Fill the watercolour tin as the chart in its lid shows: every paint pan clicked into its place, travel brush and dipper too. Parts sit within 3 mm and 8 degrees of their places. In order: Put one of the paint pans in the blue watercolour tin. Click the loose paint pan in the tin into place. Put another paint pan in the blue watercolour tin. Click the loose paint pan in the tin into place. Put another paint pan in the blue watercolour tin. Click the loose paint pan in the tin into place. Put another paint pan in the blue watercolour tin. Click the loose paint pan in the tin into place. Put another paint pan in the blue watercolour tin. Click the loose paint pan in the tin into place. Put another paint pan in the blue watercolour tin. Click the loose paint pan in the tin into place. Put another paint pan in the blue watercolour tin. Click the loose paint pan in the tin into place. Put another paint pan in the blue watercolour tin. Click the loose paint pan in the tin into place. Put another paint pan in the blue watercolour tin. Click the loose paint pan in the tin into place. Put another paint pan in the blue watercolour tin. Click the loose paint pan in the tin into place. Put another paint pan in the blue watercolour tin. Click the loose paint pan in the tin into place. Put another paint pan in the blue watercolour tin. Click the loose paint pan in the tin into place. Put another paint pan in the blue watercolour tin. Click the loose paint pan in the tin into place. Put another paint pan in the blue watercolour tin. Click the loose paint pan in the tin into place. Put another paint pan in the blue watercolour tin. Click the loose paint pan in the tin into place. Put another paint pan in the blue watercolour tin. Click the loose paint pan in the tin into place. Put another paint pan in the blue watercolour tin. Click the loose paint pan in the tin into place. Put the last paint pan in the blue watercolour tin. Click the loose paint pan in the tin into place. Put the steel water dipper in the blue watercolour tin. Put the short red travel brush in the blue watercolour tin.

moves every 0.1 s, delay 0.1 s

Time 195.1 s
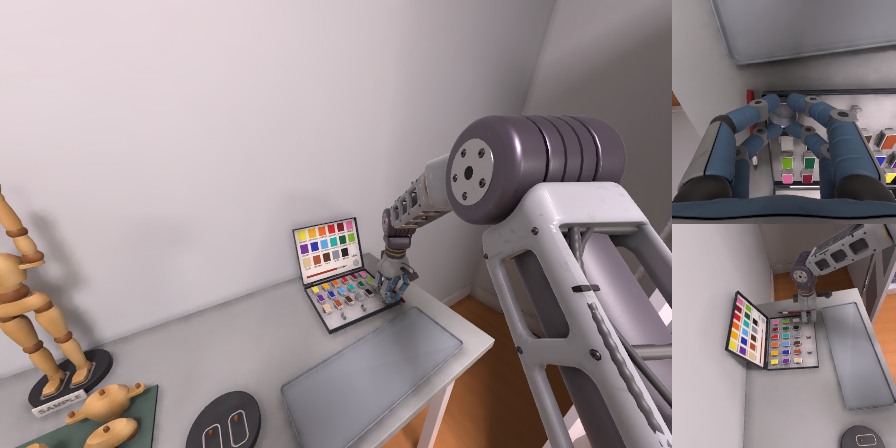C524 R542625388500600500411500455006t519489645i518511645m482509645r482490645e545513307 E518524

R501503501i502487494m502486494r502512495
Ri502486494m502486494r502512495
R501504500i502486494m502486494r502512495
Ri502486494m502486494r502512495
Ri502486494m502486494r502512495
Ri502486494m502486494r502512495
Ri502486494m502486494r502512495
R501503500i502486494m502486494r502512495
R501501500i502486494m502486494r502512495
R500500501i502486494m502486494r502512495
R499500501i502486494m502486494r502512495
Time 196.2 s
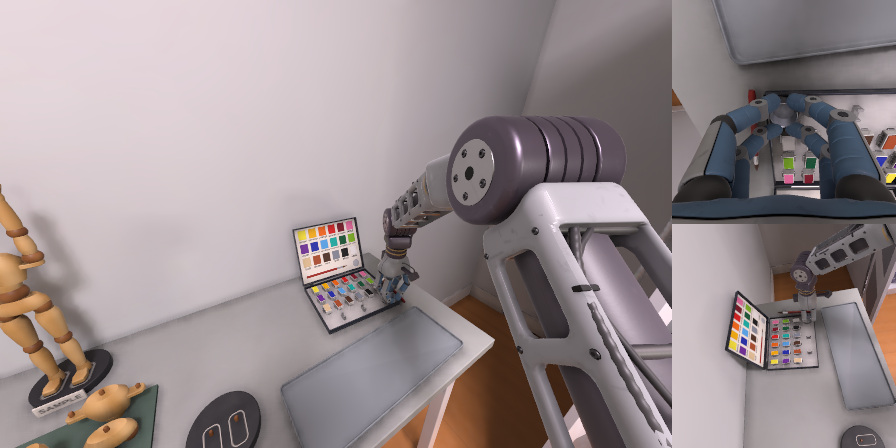C524 R542625388500600500411500455006t519489645i518511645m482509645r482490645e545513307 E518524

R497500501i502486494m502486494r502512495
R497501500i502486494m502486494r502512495
R497502501i502486494m502487494r502513494
R498503500i502487494m502487494r502513494
